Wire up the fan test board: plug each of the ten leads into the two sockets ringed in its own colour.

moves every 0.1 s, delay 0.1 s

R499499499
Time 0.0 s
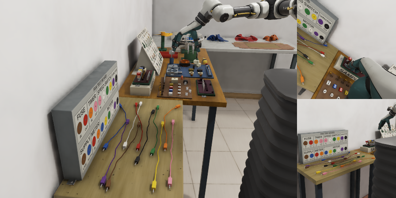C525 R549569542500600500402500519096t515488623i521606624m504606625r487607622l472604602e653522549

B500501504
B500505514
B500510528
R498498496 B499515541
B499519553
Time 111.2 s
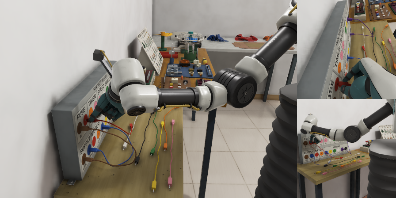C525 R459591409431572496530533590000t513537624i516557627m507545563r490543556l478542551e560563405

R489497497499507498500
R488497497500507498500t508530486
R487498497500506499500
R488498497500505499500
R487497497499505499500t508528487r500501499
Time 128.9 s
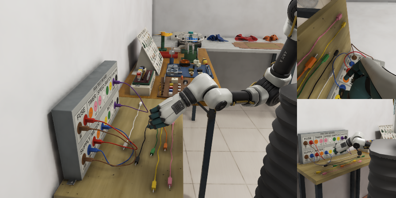C525 R506611439434558548449512415012t515528624i515566625m507544574r490540566l479539560e621591464

R511499544499523500500
R511498547499523500500
R511499549499523501500
R510500550498523502500
R510501550498523502500
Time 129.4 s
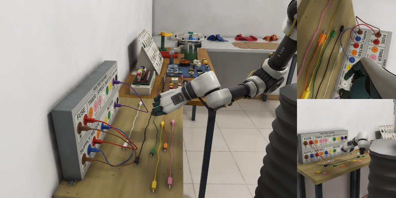C525 R512611462455559567421509439012t515528624i515566625m507544574r490540566l479539560e622582480

R508502550498522502500
R507503549498522502500
R504504549498522502500
R501504548499523503500
R497506549499523503500
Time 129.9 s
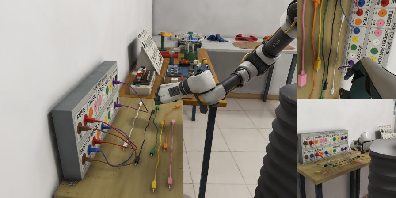C525 R516613486478560577405504470012t515528624i515566625m507544574r490540566l479539560e618569495

R494507548498523503500
R491510545497522502500
R490512539497521502500
R491515528497519501500
R494516517498517501500
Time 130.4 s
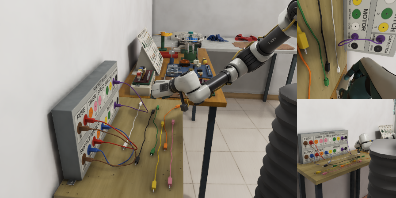C525 R514619507504563577400500504012t515528624i515566625m507544574r490540566l479539560e610570494

R497512506
R500505500500504500500
hold
R501498499
R500499500500500500500
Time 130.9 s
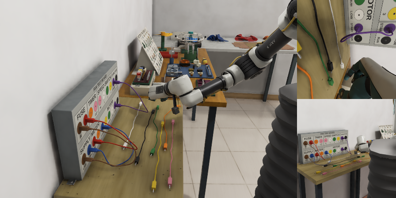C525 R514622508510564576401500513012t515528624i515566625m507544574r490540566l479539560e608574489

hold
hold
R500508502
R499518505500501500500
R500522506
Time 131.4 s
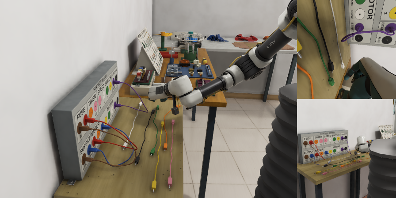C525 R513625509511564576401500514012t515528624i515566625m507544574r490540566l479539560e608575487

R499519503
R500514500
R500512499
hold
R500502499
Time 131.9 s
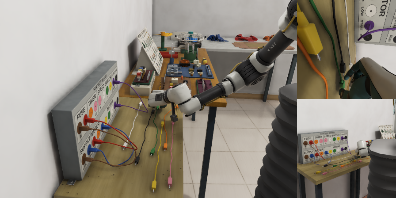C525 R513633511511564576401500514012t515528624i515566625m507544574r490540566l479539560e608579483

hold
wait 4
R499498500
hold
hold
R500499499
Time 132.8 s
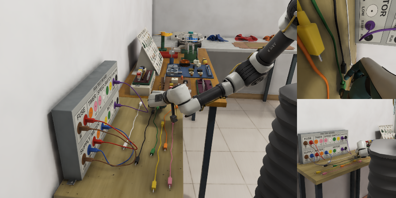C525 R513633511511564576401500514012t515528624i515566625m507544574r490540566l479539560e608579483

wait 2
R500498499t500505500i500495500
hold
Ri501494500
Rt501504500i501494500
Rt501504500i501494500
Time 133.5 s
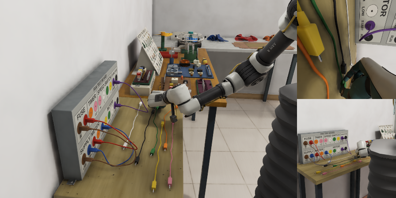C525 R513633511511564576401500514004t515533624i516560626m507544574r490540566l479539560e608579483

Rt500504500i501494500
Rt500502499i501496498
Rt500506498i501492497m500500499r500501499l500501498
Rt501508497i501491496m500500497r500500497l501500497
Rt501505498i501495498l501500497
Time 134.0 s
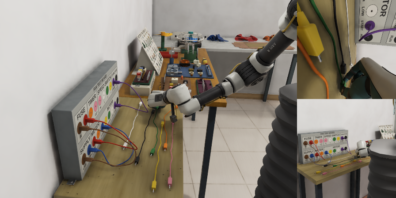C525 R513633511511564576401500514001t515534624i516557625m507544573r490540564l479539558e608579483

Rm500500497r500500497l501500497
R501492499500498501500m500500497r500500497
R501484498500495501500m500500497l500501498
R502473493501491501500t500505499m500500497r499501498
R504468484501488500500
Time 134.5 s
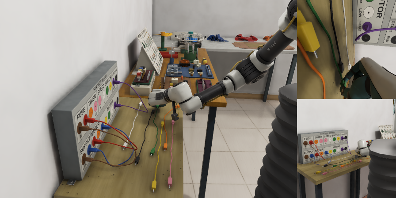C525 R513628510506564576400499509002t515534624i516557625m507544568r490540560l479540555e610576487

R508466471501485499500
R510468460501482498500
R511473454501480498500
R510479453501479498500t501507499r500501499l500500499
R508486456500479498500t501508498i500493498m500500499l500501499
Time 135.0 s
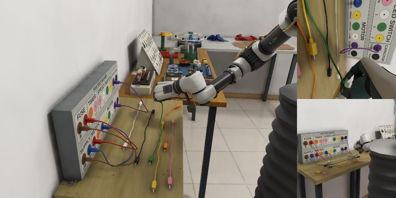C525 R516615493485563576402501480002t515534624i516557625m507544567r490541560l479540554e616566497

R504490458499479498500t501509498i501492498m500500498r500501498l500501498
R500494461499479498500t501509497i501490497m500500497r500501498
R496496463499479498500t502510496i502489496r500501498l500501498
R492499466499479498500t501509497i501491497m500501498r500501498
R487500467499479498500t501508498i501492498
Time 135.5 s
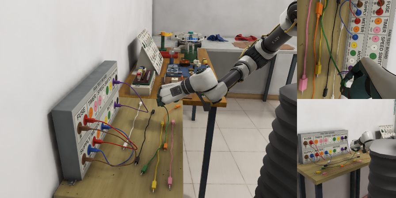C525 R515613475462565566415504448001t515534624i516557625m507545564r490543557l478542551e619566498

R482502471499479498500t501507498i501494498
R477504475499479498500t501508498i501492497
R472506481499479498500t501509497i502490496
R468508485499479498500t501510497
R464508491499479498500t501511497i502489497
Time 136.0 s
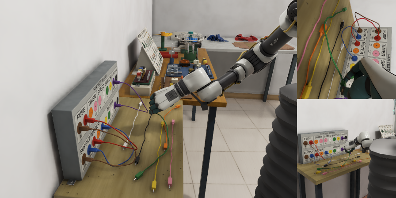C525 R503615464445567550437506423001t515535624i516557625m507545563r490543556l478542551e614570494

R462508496499479499500
R464507502499481500500i501489496
R468506506499483501500
R474505508499485501500
R478504508499486502500
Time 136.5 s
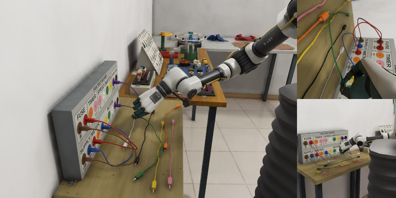C525 R487619464433568531462504408001t515535624i516557625m507545563r490543556l478542551e602569492

R481502508499487502500
R481501508499488502500t501507498i501493498
R480499507499489502500t501506498i501494498
R478498505499490502500t501504499i501496499m500499502r500500501l501499501
R479496501498491503500t501506498i501494498r500499502
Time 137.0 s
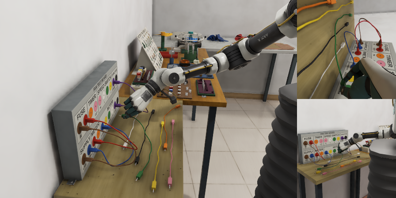C525 R476621468426565517480502402002t516534624i516557626m507545564r490543556l478542551e592565492

R483495497498493502500t500505499i500495499m500499502l501499502
R490496496m500500502r500500502
R497497497500498500500t500504499i501495498r500500501
Ri501494498
R501498499
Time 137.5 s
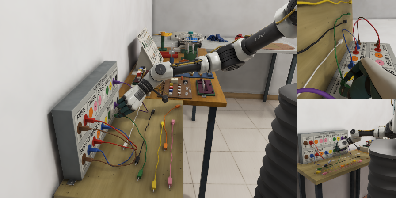C525 R471620468424564510486500401002t515534624i516557626m507544566r490542559l479541553e587565489

hold
hold
R499498498500500499500
R496498498499499498500
R495497498
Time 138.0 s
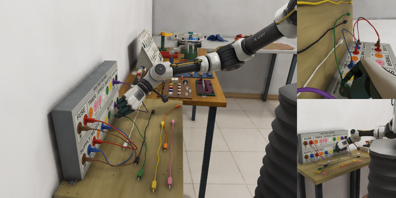C525 R471620467425565510487500401002t515534624i516557626m507544566r490542559l479541553e585565488

R494498499
R495498499
R495498500
hold
hold
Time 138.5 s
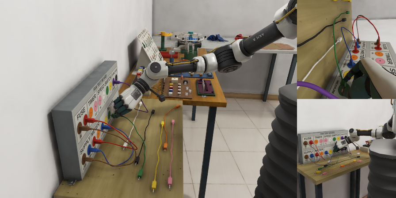C525 R468620468425566509487499401002t516534624i516557626m507544566r490542559l479541553e583566486

R500498499t500506498i501494498
Rt500505498i501495498
hold
Rt500510497i501490497
R500498500t501513496i502488496m500500498r500501499l500500499
R499498501501498500500t501515496i503486495m500500497r500501498l500501498
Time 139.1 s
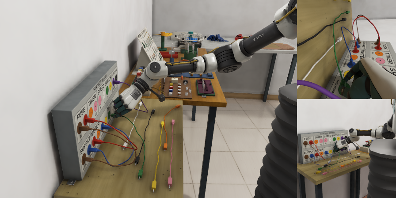C525 R468620467425566509487499401001t516535624i516557626m507544566r490542559l479541553e583566485

R496498502501496500500t501517494i503483493
R493498503500494500500t501519493i503480491r499500498
R492498503500493500500t502522491i504477489m500501499
R492498503500493500500t502525490i504475488
R491497503501494500500t503527488i506473486r500501499
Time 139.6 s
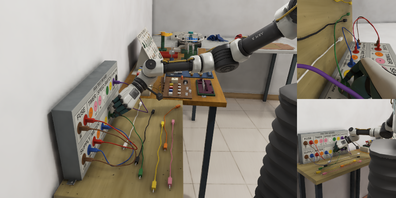C525 R466620469425566503495500400000t516536624i516557625m507545563r490542556l478542551e577564483

R490498503501495501500
R489498503500496501500t501526488i505472486
R489498504500496501500t500524489
R490497504501496500500t501524489
R490498504501497501500
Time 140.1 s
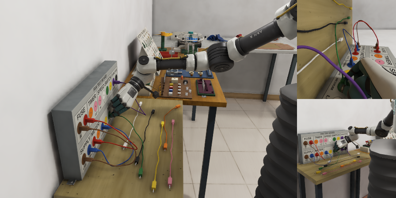C525 R465620469425566496504499400000t519539622i516559626m507545563r490543556l478542551e570562478

R490498503
hold
hold
R499498499
R506498496
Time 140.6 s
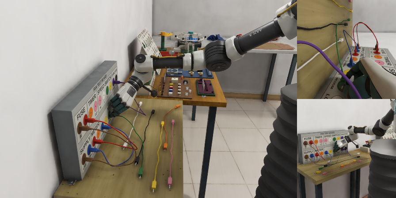C525 R464619469425566494507499400000t521540622i516560626m507545563r490543556l478542551e569561477

R506498496
R505498496
Rt499517493i504477490m500500499l500500499
Rt500519492i505476489
Rt500523490i504473488
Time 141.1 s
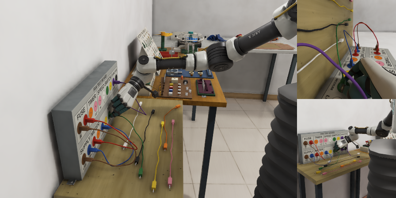C525 R465619469424565496506500400000t519538623i517559626m507545562r490543556l478542551e573563481

R503498498t501526488i505471486
hold
Rt500514495i502485494
R503498498t500499500i500501500
Rt500498500i500502500
Rt500496500i500504500
